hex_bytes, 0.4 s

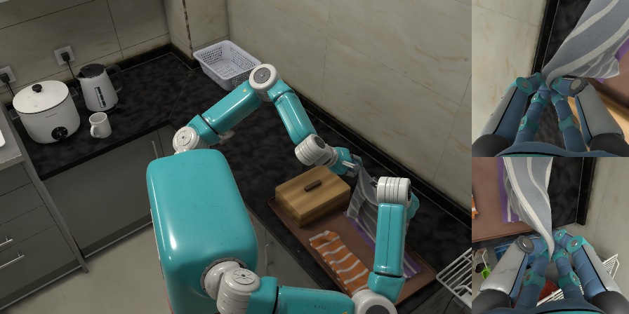R 410 972 764, 40 84 37, 91 -33 -24, 0, tips 0 -3 123, 7 0 125, 0 8 128, -5 0 127. L 309 968 942, 73 64 25, 10 26 -96, 0, tips 0 6 123, 5 0 121, 0 -5 124, -5 0 127. Base. Camera 1259, -5 69 72, 100 7 0

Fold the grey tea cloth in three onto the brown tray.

8008037FC800800800FFF8008008008008008008008008008008008007F27FD8018EF99E9CEFFF800800800800800800800800800800800800800800800
